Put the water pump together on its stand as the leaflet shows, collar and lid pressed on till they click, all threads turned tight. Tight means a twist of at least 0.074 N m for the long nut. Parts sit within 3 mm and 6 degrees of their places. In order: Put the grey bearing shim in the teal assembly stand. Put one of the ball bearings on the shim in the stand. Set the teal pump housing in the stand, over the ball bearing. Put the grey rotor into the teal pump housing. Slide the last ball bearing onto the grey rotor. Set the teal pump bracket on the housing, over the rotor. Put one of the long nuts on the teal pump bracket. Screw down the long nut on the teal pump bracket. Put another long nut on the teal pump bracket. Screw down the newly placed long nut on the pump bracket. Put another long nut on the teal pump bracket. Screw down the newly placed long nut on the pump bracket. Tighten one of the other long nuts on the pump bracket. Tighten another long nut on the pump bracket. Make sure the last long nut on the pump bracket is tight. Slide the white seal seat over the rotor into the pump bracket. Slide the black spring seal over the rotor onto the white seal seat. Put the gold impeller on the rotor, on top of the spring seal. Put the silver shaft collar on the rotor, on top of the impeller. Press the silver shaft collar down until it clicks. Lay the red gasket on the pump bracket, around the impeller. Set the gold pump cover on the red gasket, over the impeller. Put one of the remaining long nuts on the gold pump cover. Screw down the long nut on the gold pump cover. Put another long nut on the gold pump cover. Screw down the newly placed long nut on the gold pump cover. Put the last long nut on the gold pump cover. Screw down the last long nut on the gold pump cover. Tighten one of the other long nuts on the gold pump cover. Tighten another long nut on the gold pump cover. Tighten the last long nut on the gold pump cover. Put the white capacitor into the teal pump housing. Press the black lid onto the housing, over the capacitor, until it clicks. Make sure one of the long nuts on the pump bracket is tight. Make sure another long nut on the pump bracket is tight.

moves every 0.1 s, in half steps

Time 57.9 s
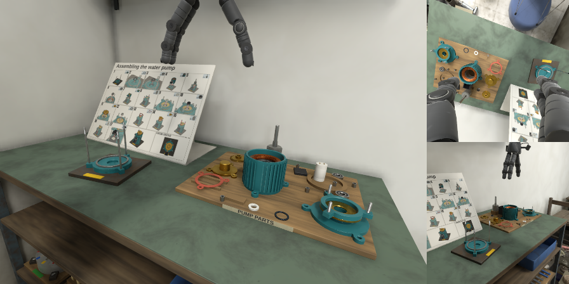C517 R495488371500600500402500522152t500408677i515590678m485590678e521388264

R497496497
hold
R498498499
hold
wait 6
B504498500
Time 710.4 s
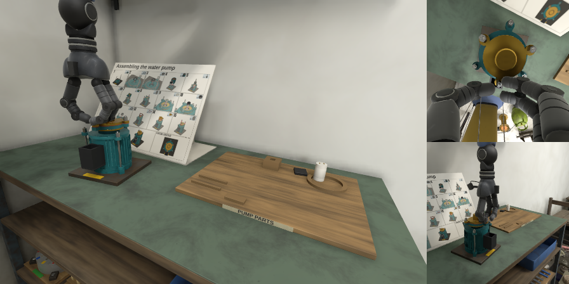C517 R419532386500600500597500478009t500484658i515515660m485515660e506388361

R491496502500584500500
R494498500500552500500e502516499
hold
R496496499501502498500
hold
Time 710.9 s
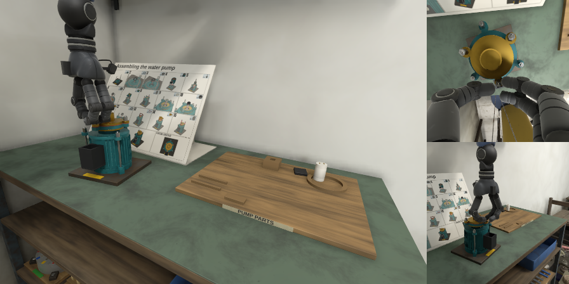C517 R418532387500600500581500441009t500484658i515515660m485515660e507391360

R499498498500500500500
hold
hold
R498500499500492500500
R498502499500486500500t500504500i500496500m500496500
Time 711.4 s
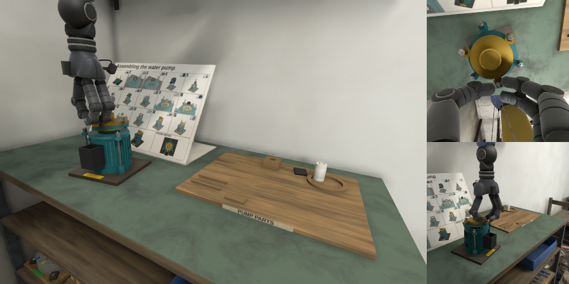C517 R419532386500600500582500443009t500484658i515515660m485515660e507391360

R497500497500490500500t500505500i500495500m500495500
R497498497i500495500m500495500
Rt500499500i500500499m500495500
Rt500506496i500493496m500495497
Rt500512492i500488493m500491494
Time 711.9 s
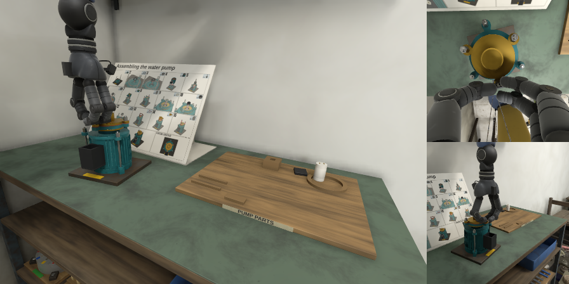C517 R419533386500600500584500446001t500487658i515513660m485507660e507391360

R496498499500504500500t500511493i500490494m500494495
R496498501500526500500t500509495i500490495m500497499
R496498501501550498500i500489495
R496498501501560498500
R496498501500558500500e505516497
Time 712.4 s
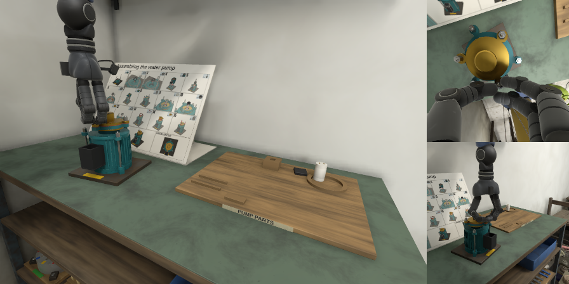C517 R418532387500600500564500423000t500488658i515514661m485503657e507394360

R498498501502536501500t500511493i500487493m500498498
Rt500509495i500489495
Rt500503498i500496498m500499499
R500498500500498500500t500499500i500501500m500501501
R500498500500496500500t500497500i500502500m500503501
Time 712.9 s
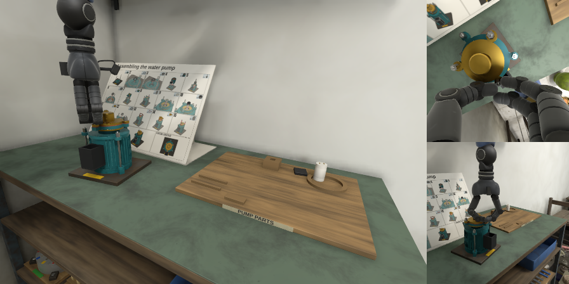C517 R418532387499600500552501414000t500488658i515514661m485503656e508394360

R500496500500490500500t500496500i500503500m500504501
R501494496501462498500t500496500i500503500m500504500
R502496494501438498500t500498500m500504500
R499498496500452500500i500499499m500507502
R497498497i500498499m500507502
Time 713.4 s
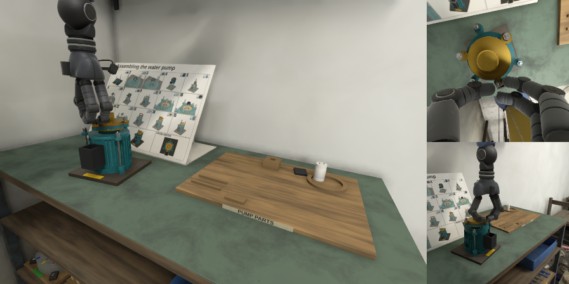C517 R419532387500600500577501436007t500484658i515517661m485509657e508392360

Rm500505502
Rm500503502
R499498498500498500500
R499498498500492500500
R499498498500486500500t500504500i500495499m500496500
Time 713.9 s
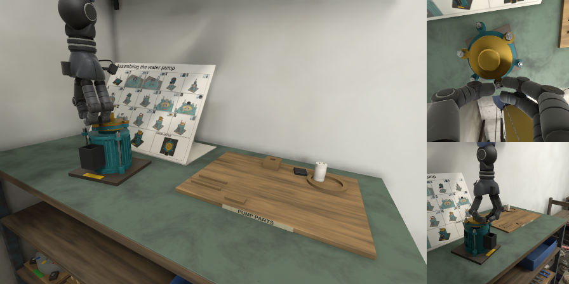C517 R419532386499600500579501439009t500484658i515516660m485514660e508392360

Rt500505500m500495500
Rt500505500i500495500m500495500
Rt500499500i500501500m500495500
Rt500506495i500494496m500495497
Rt500514490i500487492m500491493
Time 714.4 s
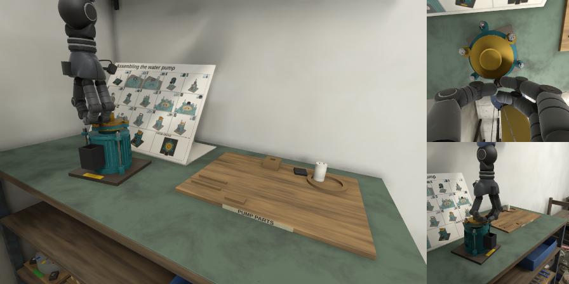C517 R419532386499600500581501442000t500487658i515513660m485507659e508392360

R498498499501504498500t500519486i500482489m500487490
R496498499501526498500m500491494e502502501
R496498501500548500500t500520486i500480489m500492496
R496498501500560500500
R498498501500558500500t500520486i500479488
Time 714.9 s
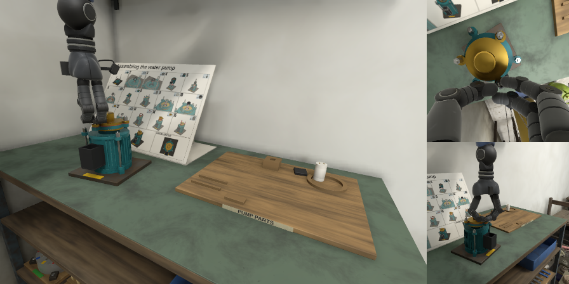C517 R418532387500600500561500421000t500488658i515514661m485500655e508394360

R498500499500536500500
Rt500515489i500483491m500495496
Rt500505497i500494498m500498499
R499500498500498500500t500499500i500501500m500501500
R499498498t500498500i500502500m500502500
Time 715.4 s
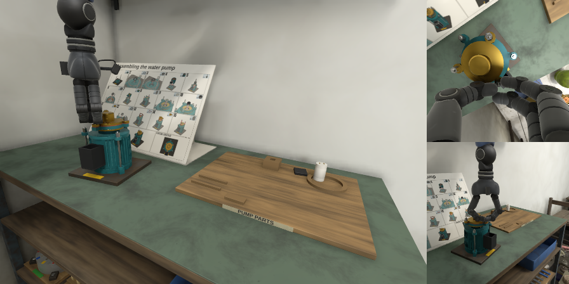C517 R418532387500600500549500413000t500488659i515514661m485501656e508395360

R499496498500490500500t500496500i500504500m500504500
R499494496500458500500t500496500i500505500m500504500e496484501
R502496494500426500500t500496500i500502500
R499496496500440500500t500499500i500498500m500508503
R499496498500474500500m500509503
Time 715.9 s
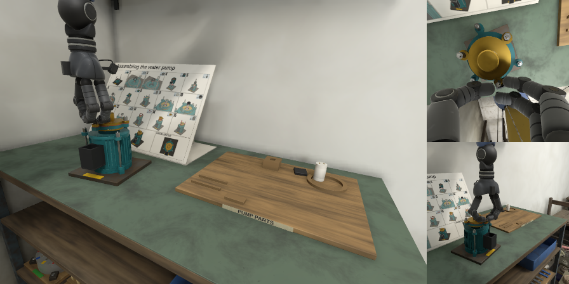C517 R419532387500600500578500438006t500483659i515518661m485506656e507391360

Ri500498499m500508503
hold
R497498497500498500500m500502502
R499498498500468500500m500501501
R501498496500430500500m500501501e493482502
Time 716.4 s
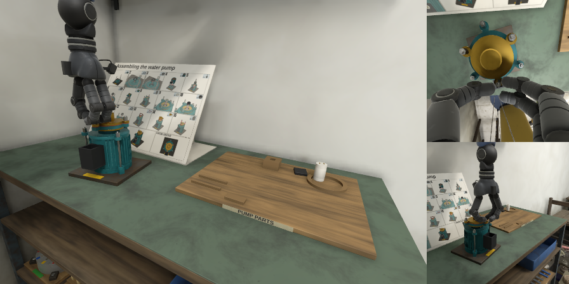C517 R419532386500600500585500448009t500483659i515515660m485514660e507391360

R501496496500408500500
R503496497500404500500
R503498497500422500500e496478501
R501498498500460500500
hold
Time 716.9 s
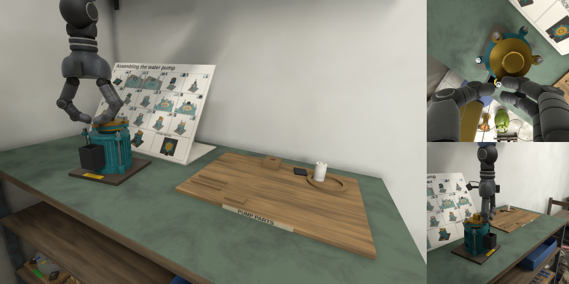C517 R420532386500600500599500515009t500483659i515515660m485515660e504384361

hold
hold
R499498498500510500500
R499500498500518500500t500504500i500496500m500496500
R497500497500514500500t500505500i500495500m500495500
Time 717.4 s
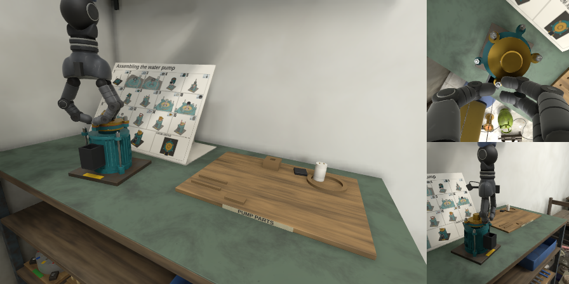C517 R420532386500600500600500507005t500486659i515514660m485513660e505385361

Rt500505500i500495500m500495500
Rt500499500i500499500m500495500
Rt500506495i500494496m500495497
Rt500514490i500487492m500490493
R498498499500504500500t500520486i500482489m500487490
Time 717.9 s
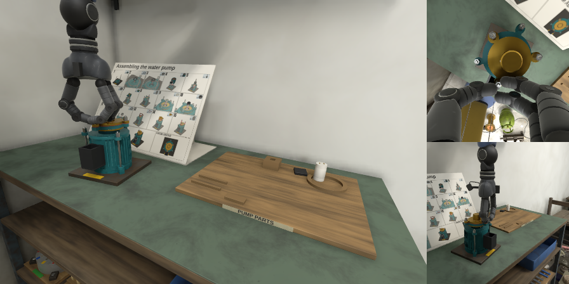C517 R420532386500600500600501506000t500488658i515513660m485503656e505386361

R496498499500522500500m500490493
R496498499501542498500t500518487m500494497
R496498499501552498500t500520486i500478488m500492496
R496498501500554500500
R498498501500554500500i500477487m500492495e507514496
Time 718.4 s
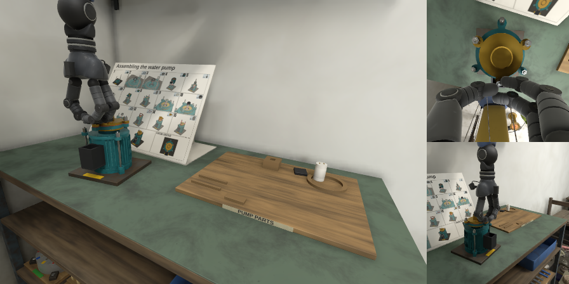C517 R419532386499600500594500466000t500489658i515514661m485500656e506389361

R498498501500550500500t500520486
R499498502500530500500
Rt500515490i500483491m500494496
R500498506501500498500t500504498i500495498m500497499
R500498506501498498500t500498501i500502501m500501500
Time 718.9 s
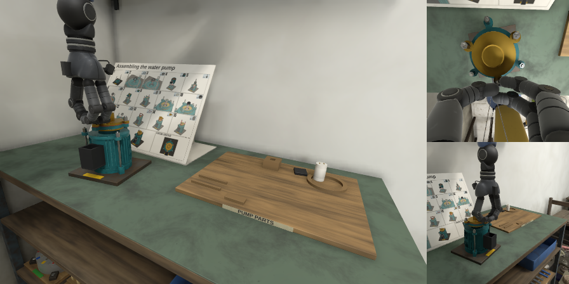C517 R419532385499600499587500450000t500491658i515512661m485501656e507391360

R500496506501496498500t500496500i500503500m500502499
R500494506500492500500t500495500i500504500m500503499
R501496502500478500500t500495500i500505500m500504500
R501496498500468500500t500496500i500504500m500510503
R497496495500476500500t500497500i500499499m500510503
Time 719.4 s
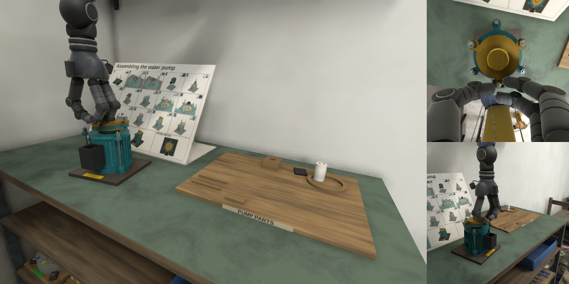C517 R419532386499600500594500466007t500484659i515518661m485509657e507389360

Rt500499500m500508503
Ri500497499m500504502
R498498499
Rt500501500m500501501
hold
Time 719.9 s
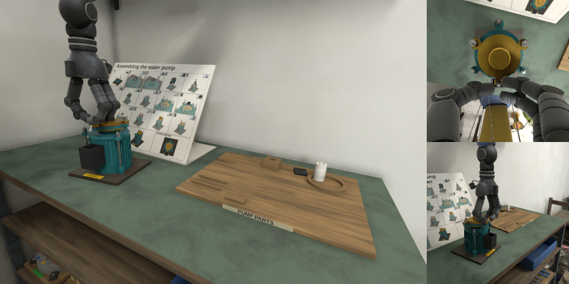C517 R419532386499600499594500467009t500483659i515515660m485514660e507389360

R499498498501486498500
R499498498501460498500
R501498498500442500500e493482502
R502498499500436500500
R502496499502450501500
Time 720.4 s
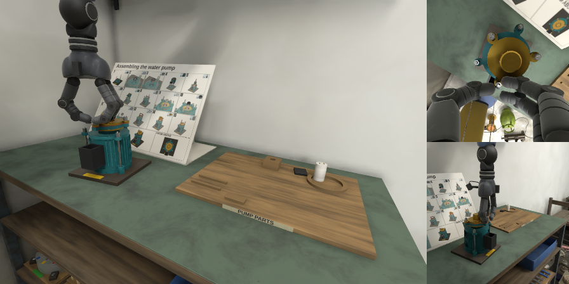C517 R420532386500600500600500509008t500484659i515515660m485514660e505385361

R499498498500476500500
hold
R496498499500500500500
hold
hold
R497498497500504500500
